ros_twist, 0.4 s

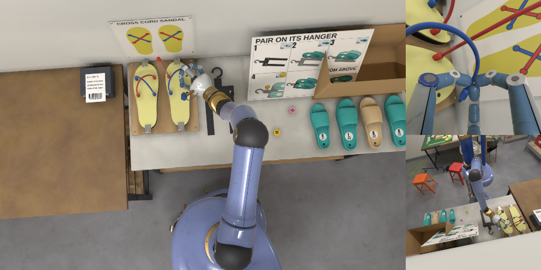R 722 -83 861, 91 35 -21, 40 -70 59, 5, tips 0 -12 133, 9 5 133, -7 6 131. Base. Camera 230 20 2160, 16 -6 -98, -37 -93 -1

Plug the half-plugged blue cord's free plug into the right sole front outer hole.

twist: {linear: {x: -0.008, y: 0.021, z: -0.039}, angular: {x: 0.63, y: 0.31, z: -0.11}}
gripper: {position: 0.000}
thumb: {thumb_x: 0.000, thumb_y: 0.000, thumb_z: 0.000}
index: {index_x: 0.001, index_y: 0.003, index_z: 0.002}
middle: {middle_x: -0.001, middle_y: 0.001, middle_z: 0.003}
cmd_vel: {linear: {x: 0.000, y: 0.000}, angular: {z: 0.000}}
